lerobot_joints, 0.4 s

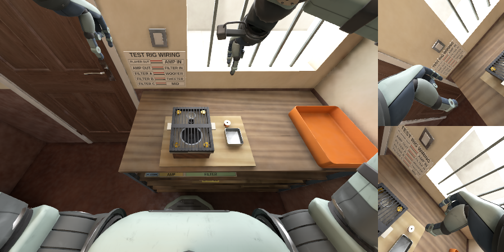R joints 154 21 57 90 67 -25 -24, 522 -135 411, 0 0 -100, 100 0 0, 33, tips 13 8 105, 13 70 106, 5 36 62, -9 34 55. L joints 164 28 50 83 74 -35 -41, 487 225 478, -1 0 -100, -100 0 1, 38, tips 13 -5 105, 13 -73 106, 5 -37 62, -9 -34 55. Torso joints 753. Base. Head 0 55. Camera 126 1 635, 57 0 -82, 0 -100 0
{"right_j1.pos": 153.7, "right_j2.pos": 21.4, "right_j3.pos": 57.0, "right_j4.pos": 89.8, "right_j5.pos": 67.4, "right_j6.pos": -24.7, "right_j7.pos": -23.9, "right_grip.pos": 41, "right_thumb_x.pos": 13.1, "right_thumb_y.pos": 7.9, "right_thumb_z.pos": 104.9, "right_index_x.pos": 13.3, "right_index_y.pos": 69.9, "right_index_z.pos": 105.7, "right_middle_x.pos": 5.3, "right_middle_y.pos": 36.5, "right_middle_z.pos": 62.0, "right_ring_x.pos": -8.5, "right_ring_y.pos": 33.8, "right_ring_z.pos": 55.3, "left_j1.pos": 164.5, "left_j2.pos": 27.8, "left_j3.pos": 50.1, "left_j4.pos": 83.3, "left_j5.pos": 74.4, "left_j6.pos": -34.9, "left_j7.pos": -41.4, "left_grip.pos": 47, "left_thumb_x.pos": 12.9, "left_thumb_y.pos": -4.5, "left_thumb_z.pos": 104.8, "left_index_x.pos": 12.7, "left_index_y.pos": -73.2, "left_index_z.pos": 105.7, "left_middle_x.pos": 4.9, "left_middle_y.pos": -36.5, "left_middle_z.pos": 62.0, "left_ring_x.pos": -8.7, "left_ring_y.pos": -33.8, "left_ring_z.pos": 55.0, "t1.pos": 752.7, "forward.pos": 0.0, "left.pos": 0.0, "turn_left.pos": 0.0, "pan.pos": 0.1, "tilt.pos": 55.0}

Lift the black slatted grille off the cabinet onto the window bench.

{"right_j1.pos": 149.3, "right_j2.pos": 26.7, "right_j3.pos": 57.7, "right_j4.pos": 106.5, "right_j5.pos": 63.4, "right_j6.pos": -13.0, "right_j7.pos": -12.6, "right_grip.pos": 50, "right_thumb_x.pos": 12.5, "right_thumb_y.pos": 2.9, "right_thumb_z.pos": 104.6, "right_index_x.pos": 13.0, "right_index_y.pos": 75.7, "right_index_z.pos": 105.2, "right_middle_x.pos": 5.7, "right_middle_y.pos": 36.5, "right_middle_z.pos": 62.7, "right_ring_x.pos": -8.5, "right_ring_y.pos": 33.9, "right_ring_z.pos": 56.0, "left_j1.pos": 157.1, "left_j2.pos": 34.4, "left_j3.pos": 57.1, "left_j4.pos": 105.6, "left_j5.pos": 69.4, "left_j6.pos": -20.2, "left_j7.pos": -22.2, "left_grip.pos": 51, "left_thumb_x.pos": 12.9, "left_thumb_y.pos": -2.7, "left_thumb_z.pos": 104.4, "left_index_x.pos": 12.2, "left_index_y.pos": -76.1, "left_index_z.pos": 105.2, "left_middle_x.pos": 4.9, "left_middle_y.pos": -36.5, "left_middle_z.pos": 62.6, "left_ring_x.pos": -8.7, "left_ring_y.pos": -33.8, "left_ring_z.pos": 55.9, "t1.pos": 753.4, "forward.pos": 0.0, "left.pos": 0.0, "turn_left.pos": 0.0, "pan.pos": 0.1, "tilt.pos": 55.0}
